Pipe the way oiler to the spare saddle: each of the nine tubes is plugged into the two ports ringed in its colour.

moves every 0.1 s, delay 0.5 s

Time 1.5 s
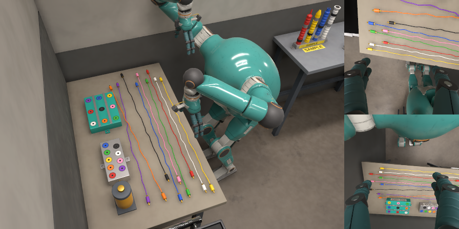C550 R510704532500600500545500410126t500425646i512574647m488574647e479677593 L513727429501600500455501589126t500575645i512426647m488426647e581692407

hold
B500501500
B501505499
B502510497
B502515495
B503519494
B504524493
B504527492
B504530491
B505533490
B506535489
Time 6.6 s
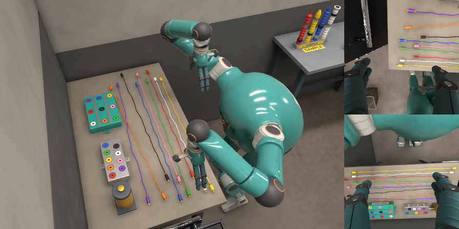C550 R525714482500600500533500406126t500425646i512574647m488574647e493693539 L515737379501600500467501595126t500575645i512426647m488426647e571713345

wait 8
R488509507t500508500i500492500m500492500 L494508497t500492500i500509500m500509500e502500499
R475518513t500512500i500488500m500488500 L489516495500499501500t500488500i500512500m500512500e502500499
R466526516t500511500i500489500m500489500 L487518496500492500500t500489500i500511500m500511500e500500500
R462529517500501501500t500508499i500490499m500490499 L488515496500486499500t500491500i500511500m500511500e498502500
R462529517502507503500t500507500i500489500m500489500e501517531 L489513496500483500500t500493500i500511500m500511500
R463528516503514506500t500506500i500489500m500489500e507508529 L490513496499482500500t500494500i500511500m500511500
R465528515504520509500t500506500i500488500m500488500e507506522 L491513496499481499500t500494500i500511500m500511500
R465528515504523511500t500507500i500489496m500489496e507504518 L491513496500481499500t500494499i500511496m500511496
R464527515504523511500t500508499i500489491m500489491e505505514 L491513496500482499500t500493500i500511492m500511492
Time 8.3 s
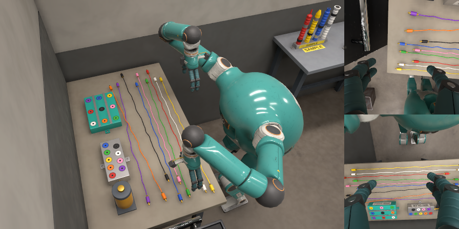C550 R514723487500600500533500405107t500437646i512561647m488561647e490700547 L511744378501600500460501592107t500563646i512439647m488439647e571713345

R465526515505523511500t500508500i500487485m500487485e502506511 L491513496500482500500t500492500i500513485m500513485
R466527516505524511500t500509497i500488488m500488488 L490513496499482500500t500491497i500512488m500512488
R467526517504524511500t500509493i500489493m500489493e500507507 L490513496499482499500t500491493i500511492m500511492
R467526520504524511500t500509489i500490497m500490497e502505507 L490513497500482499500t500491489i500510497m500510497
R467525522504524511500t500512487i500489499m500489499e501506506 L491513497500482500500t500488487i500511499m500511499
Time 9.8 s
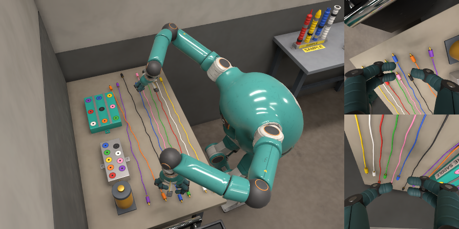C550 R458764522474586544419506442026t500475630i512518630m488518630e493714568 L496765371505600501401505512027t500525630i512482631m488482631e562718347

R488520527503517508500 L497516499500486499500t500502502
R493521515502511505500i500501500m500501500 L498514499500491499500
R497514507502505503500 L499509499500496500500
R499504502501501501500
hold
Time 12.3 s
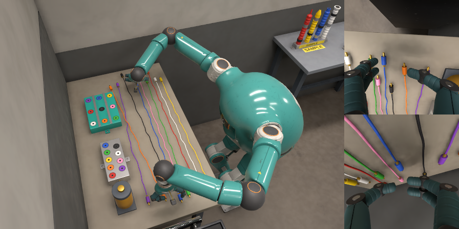C550 R445779550486574566401485496020t500481629i512518631m488518631e493723573 L491779370506600502406507467062t500519629i512440648m488440648e559723347

R500501500 L486500495
L487499495
L493497497
L500494500
L502483501e502491501
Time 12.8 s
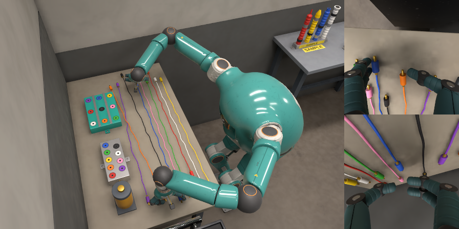C550 R445779550486574566401485496020t500481629i512518631m488518631e493723573 L489790370507600502406507467076t500519629i512426647m488426647e557727346

Re500496499 L501476501e502488503
L500482500
hold
hold
hold
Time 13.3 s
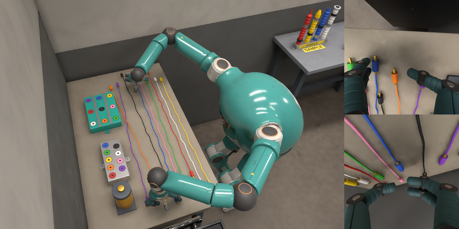C550 R445780550486574566401485496020t500481629i512518631m488518631e493723573 L486788368507600502406507467076t500519629i512426647m488426647e554728348

L501497501501510496500t500514503i500509500m500509500
L502495501502520493500t500510501i500512500m500512500
R500500500 L502494501502524491500i500510499m500511499
L502494501502524491500i500510499m500510499
L502494501503524491500t500500499i500511500m500511500
L504495501503525491500t500502502i500512500m500512500
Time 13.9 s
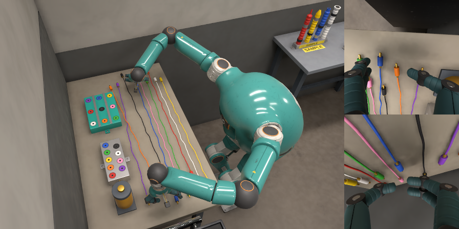C550 R445780550486574566401485496020t500481629i512518631m488518631e493722573 L486782368506600502406507467076t500519629i512426647m488426647e554724349

L504497502502525491500t500509508i500512500m500512500e490497510
L505497502502524491500t500512510i500512496m500512496e491491511
L505498502502524491500t500509507i500512491m500512490e492487512
L506499502502524492500t500505504i500513485m500513485e492485512
L506500503503524491500i500511488m500511488e494486512
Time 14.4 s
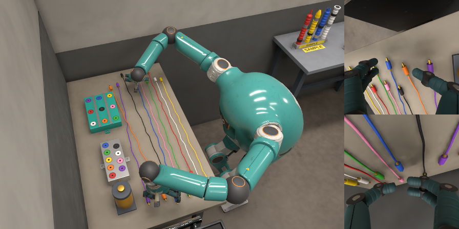C550 R445780550486574566401485496020t500481629i512518631m488518631e493722573 L487779369523597501403523508068t500529630i512444647m488444647e547725353

L506500503503525491500i500510493m500510494e493487512
L506500503502525491500i500510498m500510498e494487512
L507501503502524491500i500511499m500511499e496486512
L507501503503524491500t500488495i500505498m500505498e497487511
L507501502503524492500t500494493i500503500m500503500
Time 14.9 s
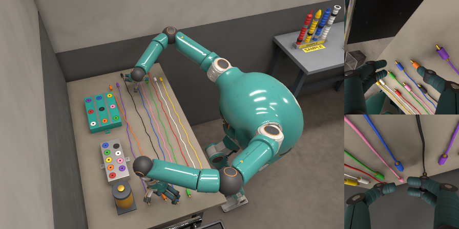C550 R445780550486574566401485496020t500481629i512518631m488518631e493722573 L490777370537593491422536551059t500541640i512465638m488465637e542720359

L506501502503524492500t500488489i500503500m500502500
L506501503502524491500t500490493m500502501e499495505
L507501503502524491500t500491496e499489508
L507500503503524491500t500493499m500501500e501491505
L507501503503524491500e501497501
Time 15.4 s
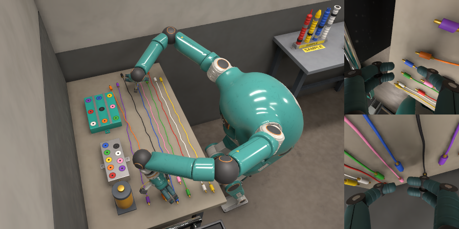C550 R445780550486574566401485496020t500481629i512518631m488518631e493722573 L494777371545586477460543581042t500539640i512479630m488479630e539713366

L507502502502525491500t500496500e502498499
L506503502502525491500t500492496i500507498m500508497e502498499
L506505502503524491500t500498500i500500501m500501500e502498499
L505506502503523491500m500499501
L504506501503523492500
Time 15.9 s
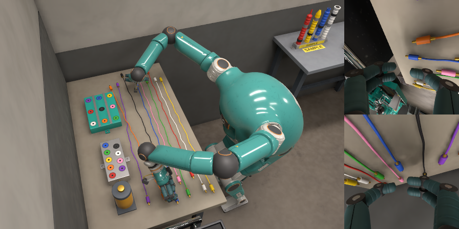C550 R445780550486574566401485496020t500481629i512518631m488518631e493722573 L498777372545580461507541591025t500524630i512482630m488481631e538710368

L503509501502520493500i500498500
L502511501502515495500m500499500
L501508501501508497500
hold
L500501500
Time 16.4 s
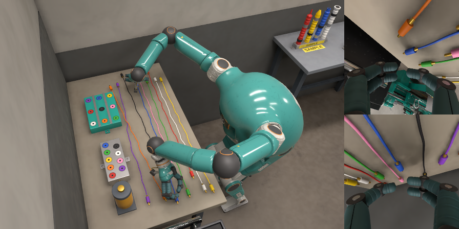C550 R445780550486574566401485496020t500481629i512518631m488518631e493722573 L501779373536576445553532579017t500518629i512484630m488484630e539709368

hold
R500502500 L500502500
R499512500500501500500 L499509502
R498522501 L497517504500501500500
R498524501 L497519503
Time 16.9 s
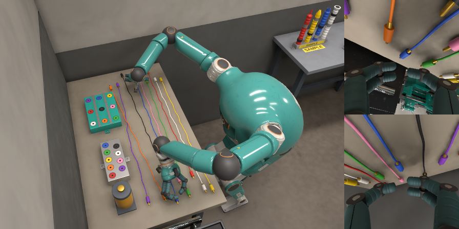C550 R445780550486574566401485496020t500481629i512518631m488518631e493722573 L502783373529575440572524565020t500519630i512482631m488482631e540710367

R499520500 L499516501
R499514500 L500511500
R500508500 L500507500
R500503500 L500504500
hold
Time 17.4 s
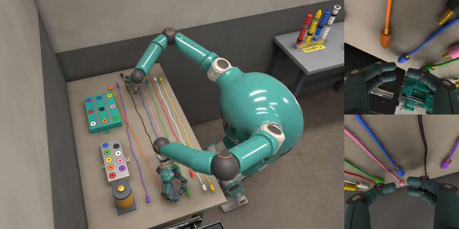C550 R444784550487574566401485497020t500481629i512518631m488518631e492723572 L501787374529575440572524565020t500519630i512482631m488482631e538712367

hold
Rt500505500i500496501m500495500 Lt500495501i500505500m500505500
R500501500 L499502500
Rt500505500m500495500 Lt500495500i500505500m500505500
Rt500503500i500495500m500495500 L499503499t500501500i500505500m500499500
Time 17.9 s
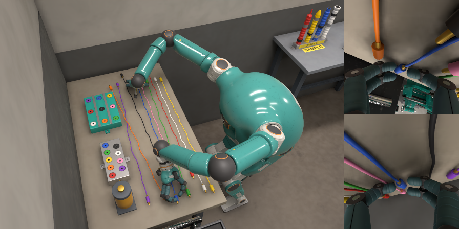C550 R444790550486574566401485497020t500481629i512518630m488518631e491725571 L501792374529575440573524564019t500518629i512482631m488482631e536715368

R500503500t500503500i500495500m500495500 L500504499i500505500
Rt500500501i500495500m500501500 Lt500501500i500501500m500501500
Rt500498500i500495500m500501500 Lt500491495i500507497m500508496
R501503500 Lt500483489i500513492m500515492
Rt500505497i500497499m500496498 Lt500479484i500519488m500518489
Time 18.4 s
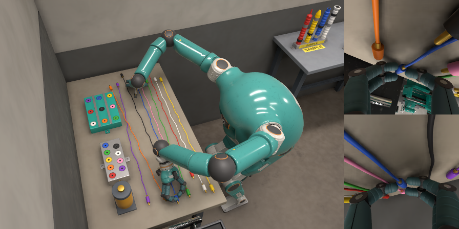C550 R444790550486574566401484497012t500485629i512516630m488513631e491725571 L501792374529575440573524565012t500514630i512486631m488485631e536715368

Rt500515491i500491495m500488494 Lt500481485m500511494
Rt500521485i500484490m500483489 Lt500481486i500524486m500504502
Rt500521483i500481488m500485490 Lt500482488i500524487m500506499
R499502501t500521484i500478487m500490495 Lt500482487i500525486m500507497
R499501501i500476487 Lt500481486i500526485m500508495
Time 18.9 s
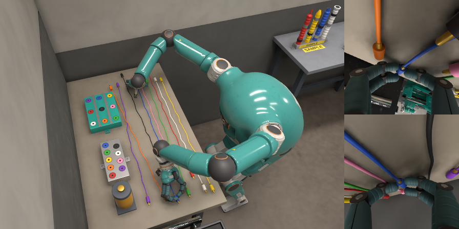C550 R444790550486574566401484497010t500485630i512512630m488512631e491725571 L501792374528575440572525565006t500512628i512487630m488491627e536715368

R499499500t500521484
Rt500521483i500474485m500493496
hold
Rt500519486i500474485m500494497
Rt500516489i500477487m500497499
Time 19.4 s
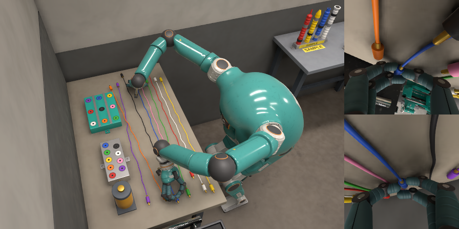C550 R444790550486574566401485497000t500490628i512515630m488498623e491725572 L501792374528575440572525564000t500509628i512486630m488501625e536715368

R499499500t500513491i500480489m500499500 L500501499
R499492500t500513491 L499493499
R498483499499501500500t500511493i500483491m500500501 L497483500501500500500i500527484e504489502
R495476497492504502500 L492472506506499504500t500481487m500506496
R491473495485507504500t500511492 L485468512512497509500t500484490i500524486m500504498
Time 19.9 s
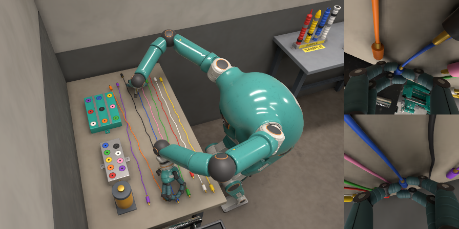C550 R444790550486574566401485497000t500491629i512516632m488498625e491725572 L501792374528575440572525564000t500509628i512486630m488501625e536715368

R487475492481508505500 L474472519516496512500t500488492i500522488m500502499
R483479489479509506500 L465480525518496513500t500491494i500519489m500499500
R480484487478509506500 L461486528518497514500t500492495i500518490m500499500
R479487485478509506500e503496502 L461488529519496515500t500490494i500519489
R478489484479509506500i500483490e502495500 L461489530519496515500t500488491i500521487m500502498
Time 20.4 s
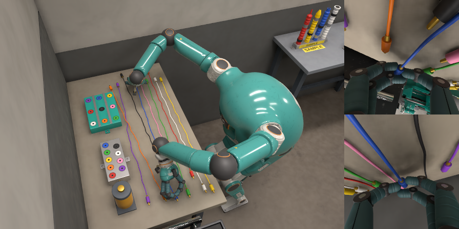C550 R443784549487577563401484500000t500490631i512515632m488499626e493724573 L499785375527578443571524566000t500509629i512486631m488501625e538711368

R478490484479509506500t500512491i500482489m500499499 L461489529519496514500t500485490i500522486m500504497
R478491485478509506500 L460490529519496515500t500483488i500524484m500506496e495504503
R478492485478509506500t500511492i500483490 L461492529519496515500t500481486i500526482m500507495
R478493484479509506500 L461492529519497515500t500480484i500528480m500508494
R478494484479509506500 L461493529519496515500
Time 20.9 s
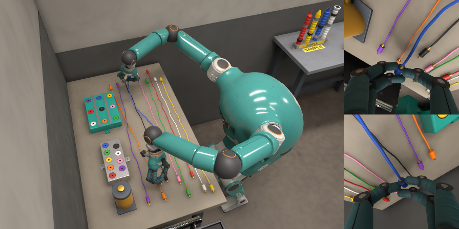C550 R434773542486594531405479523000t500490631i512514632m488499626e496721576 L481775389508596473561517578000t500509630i512486632m488500626e540709367

R477494484478509506500 L460494529519496515500t500479484m500508494
R478495484478509507500t500512491i500482489 L460495529519496515500
R478496483478510507500t500511493i500483490 L461497529519496515500
R478497483478509506500t500513491i500481489m500498499 L461497529519496515500e489518505
R478498483478509506500t500516489i500479487m500496498 L460498530519496515500e489520507
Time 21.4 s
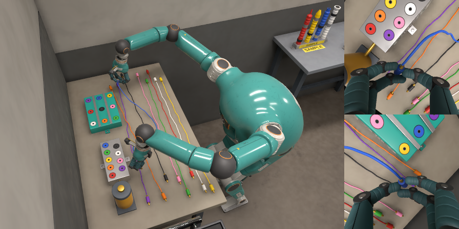C550 R422768533478597495413483547000t500490631i512514632m488499626e497721577 L459770406482598507552503585000t500509629i512486632m488501625e536712369

R478499483478509506500t500513490i500481488m500498498 L460499530519496515500
R478503483478509506500t500512492i500482489m500499500 L463503529518497514500
R479508483479509506500t500514489i500480487m500498498 L467508525517497513500
R485515488484507505500t500516488i500478486m500496497 L477516517513497510500
R492519493489505504500 L487520509508498506500
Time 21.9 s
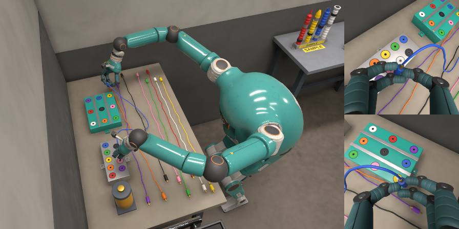C550 R409765523464585462425498566000t500490631i512514632m488499626e497724578 L437767423456582537547485587000t500508629i512486632m488502626e531722371

R497512497494502502500t500514490i500480487m500498498 L495513504503499503500t500481486m500507495
Rt500510493i500482490m500500501 L499505501t500484490i500526483m500505497
R500500500 L501501500500500501500t500488492i500523485m500502498
Ri500482489 Lt500491495i500521487m500500499
Rm500500499 Lt500492496i500520488m500499500
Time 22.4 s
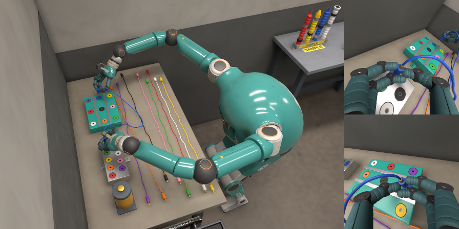C550 R398768514449562441435517574000t500490631i512515632m488498626e496730579 L418770437437555555547470583000t500508629i512486632m488502626e524737377

L500500500
hold
hold
hold
hold
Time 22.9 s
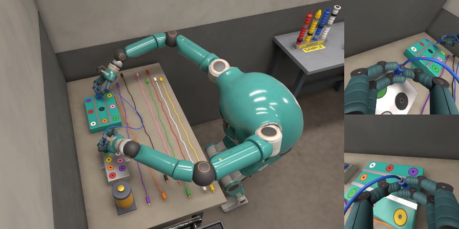C550 R397771513447558439436520575000t500490631i512514632m488499627e496732580 L417773438435551556547469583000t500509630i512486632m488501626e524741377

Rt500513491i500484493m500498500
hold
hold
hold
hold
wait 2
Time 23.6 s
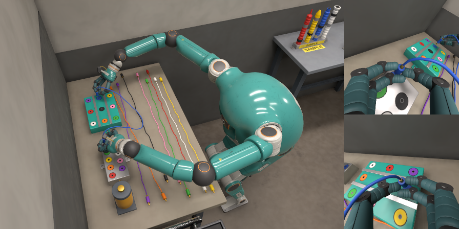C550 R397771513447558439436520575000t500490631i512515633m488499626e496732580 L416773438435551556547469583000t500509630i512487632m488500626e524741377

hold
Li500520486
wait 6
L500501500
R501501503503500496500 L500504500499500498500
R501502505506501492500e495492492 L501507501499500496500
R500503503505501494500 L500505501499500496500
R500504501502500498500
R500506501 L500503500
R500505500 L500505500
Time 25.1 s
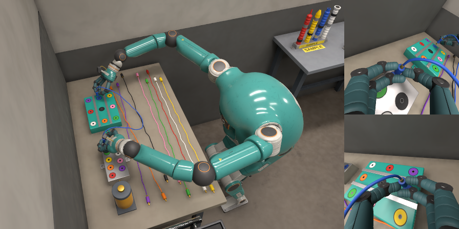C550 R397771513447558439436520575000t500490631i512515633m488499627e496732580 L416773438435551556547469583000t500509630i512487632m488500626e524741377

R500505499 L500506500
R500506500 L500506500
R500507500 L500507500
R500508500 L500508500
R500508501t500515489i500482490m500497498 L500507500t500490495i500521485m500501499
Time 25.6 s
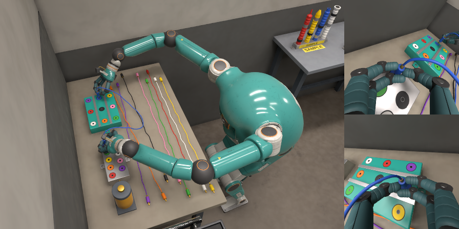C550 R397773514451566443438520576000t500490631i512515633m488499627e495730578 L417776438437555556546468583000t500509630i512487632m488500626e523741379

Rt500517487i500480489m500495497 Lt500488494i500523484m500503498
Rt500519485i500478487m500494496 L500506500t500485492i500525482m500505497
Rt500521483i500476486m500493495 Lt500483490i500526480m500506496
Rt500523481i500475484m500491494 Lt500481487i500528478m500507494
Rt500524479i500473483m500490493 Lt500480486i500529477m500508494
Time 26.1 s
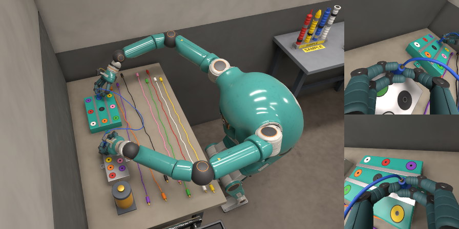C550 R397776514451565442438520576000t500490631i512515633m488499627e494731578 L417778438437554556546468583000t500510630i512487632m488500626e523742378

R500507501501499499500t500524478i500473482 Li500529476m500508493
R500510501501497498500i500472482 L499507500499503499500
R499514500501497497500 L499510500499504499500m500507494
R499516499501503498500 L500513500499497499500
R500515499501510498500 L500514500500490499500
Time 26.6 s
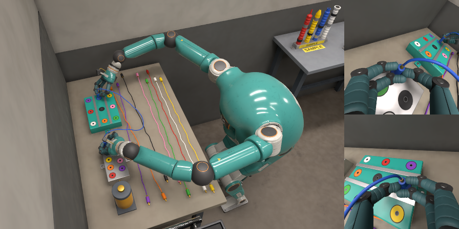C550 R397776514450565442438520576000t500491631i512515633m488497626e494731578 L417779438437554556546468583000t500509630i512487632m488502626e523743378

R501513501501508498500 L500513500500492498500
L500513500
R500513501
hold
R500514501501502498500 L500513500499499497500
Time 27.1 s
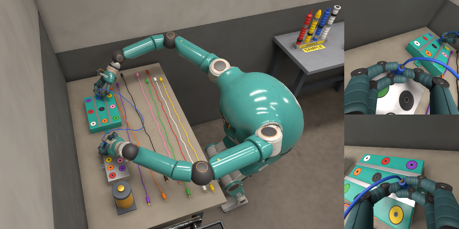C550 R397777513451565442438521576000t500491630i512514633m488496625e494732577 L416779438437554556546469583000t500509630i512487632m488503625e523743379

R500516501501508498500 L501514500496497494500
R499518501501510498500 L501514500492496490500
R499518502502501497500 L501514499490500488500
R500518503502490497500 L501513498491502489500
R500518504502485497500 L501513499495496492500
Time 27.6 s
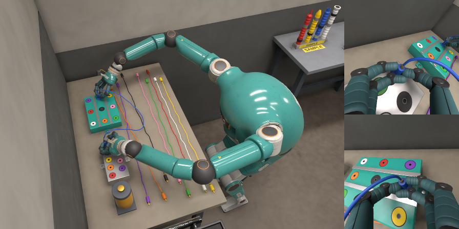C550 R397777513447565446443521580000t500491630i512514633m488496625e494731578 L416779438433554551540468586000t500509630i512487632m488503625e523740378

R500518504501486497500 L502514499498491495500
R500514502501498498500 L502515498499499497500
R500513501502508498500 L502515497499510497500t500478481i500526484
R500511502505507496500e500490497 L502515496499515497500
R500507503508501494500e496492492 L502515497498513497500
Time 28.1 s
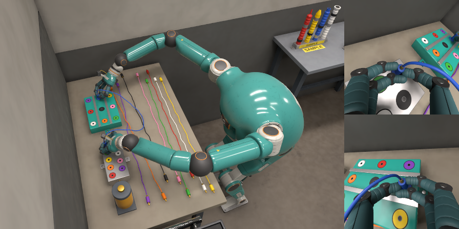C550 R396778513446565447445521581000t500491630i512514632m488496625e494731577 L417781438439567543535474590000t500509630i512487632m488503625e520735385

R501501504509495493500 L502513497497503496500
R501497504508494494500 L502509498495495494500
R501500503505498496500 L502503497493498493500
R501504502502504499500 L502499497494503493500
R501506502501509500500 L502502497497501496500
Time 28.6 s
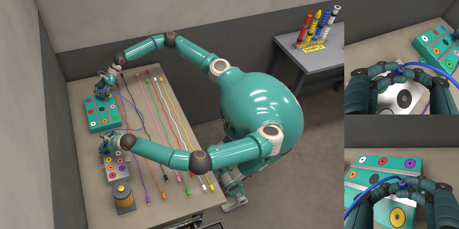C550 R396779513449567447443520580000t500491630i512514633m488496625e493731576 L417781438443569546540474588000t500509630i512486632m488503625e520737386

R501506502501510499500 L502505498499495498500
R501506502501507499500 L502507498500491499500
L502508498500490499500e503490495
hold
Li500528482
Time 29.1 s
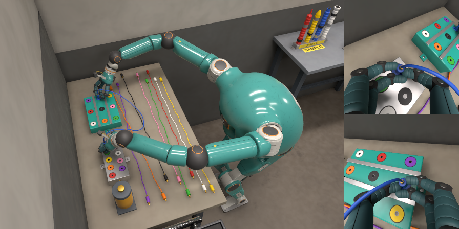C550 R397778514456576452442516579000t500491630i512514633m488496625e491729573 L417780438450576541541478589000t500509630i512486633m488503625e518735392

L502508497499499498500
hold
hold
R500505502t500524480i500473483m500492494 L501506498t500484488i500521488m500505496
R500503502t500516487i500480488m500500498 L501504498t500495497i500507497m500502499
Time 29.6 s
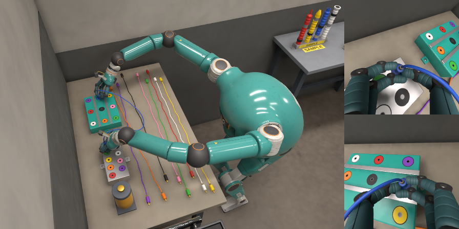C550 R397778514451575456449516585000t500491630i512514633m488496625e492728573 L417780438445576536530478593000t500508630i512486633m488503625e518731391

R499500501t500500497i500494495m500513504 L500502498t500501500i500499500m500499500
R498497501t500491499i500503497m500521505 L500499498t500502500i500498500m500498500
R498494501t500489499i500504497 L499495498t500503500i500496500m500496500
R500489502501500500500t500490500i500505499m500512503 L500491497t500504499i500496499m500494500
R506484508503499499500t500495500i500503500 L507483494499500499500t500509499i500494498m500484503
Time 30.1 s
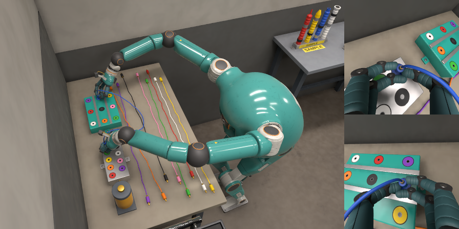C550 R397778514451576456449516585000t500491630i512514633m488496625e492728573 L417780438446576535530479593000t500509630i512486633m488503625e518731391

R512478515507496498500t500499500i500501500 L517478489496502496500t500509499i500498498m500484504
R514479521514492497500t500501500 L526478485490504491500t500505500i500501499
R514485523519489495500m500501500 L533483483485506487500t500501500i500502499m500493502
R512492525522488494500 L536491482482508485500i500502499
R511497527523488494500e496489490 L537498480481508484500t500499500m500498501
